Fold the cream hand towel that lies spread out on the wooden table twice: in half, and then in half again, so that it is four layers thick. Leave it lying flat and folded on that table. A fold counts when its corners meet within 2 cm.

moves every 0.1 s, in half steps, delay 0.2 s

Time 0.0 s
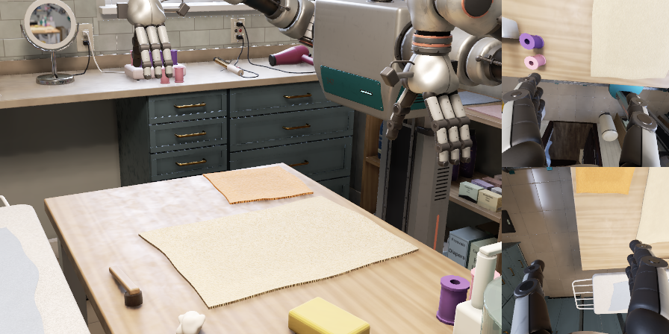C518 R447548591500600500544500410126t500425645i523574647m500574647r477574647e479503669 L572564500500600500456500590126t500576645i523426647m500426647r477426647e646541513

hold
Li500498499r500498499
Li500490495r500490495
Li500486493r500486493
Li500480489r500480489
Li500485491r500485491
Li500487491r500487491
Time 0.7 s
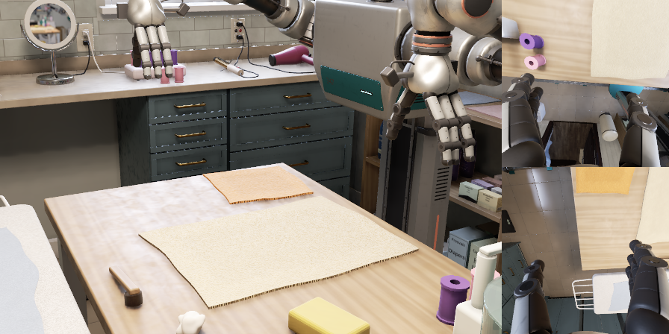C518 R447548591500600500544500410126t500425645i523574647m500574647r477574647e479503669 L572564500500600500456500590126t500576645i523412640m500426647r477412640e646541513

Li500491493r500491493
hold
Li500497497r500497497
Ri500503499r500503499
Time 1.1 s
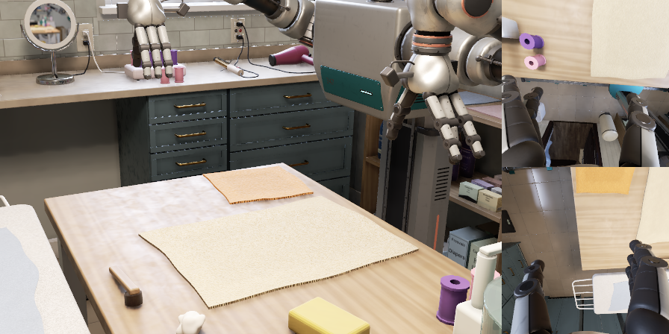C518 R447548591500600500544500410126t500425645i523574647m500574647r477574647e479503669 L572564500500600500456500590126t500576645i523398630m500426647r477398630e646541513

Ri500511495r500511495 Li500499499r500499499
Ri500517491r500517491 Li500498498r500498498
Ri500521487r500521487
Ri500517489r500517489 Li500497497r500497497
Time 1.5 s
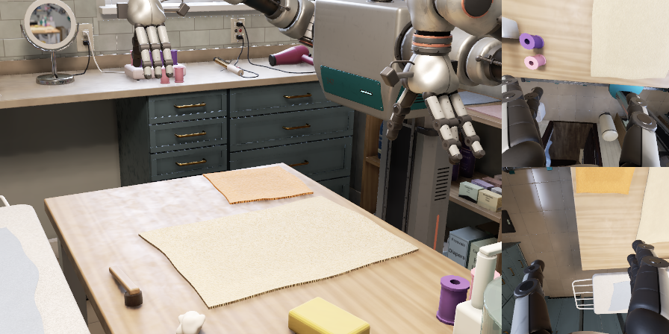C518 R447548591500600500544500410126t500425645i523583643m500574647r477583643e479503669 L572564500500600500456500590126t500576645i523400631m500426647r477400631e646541513

Ri500512492r500512492
Ri500508494r500508494 Li500496496r500496496
hold
Rt500501500 Li500497497m500501500r500497497
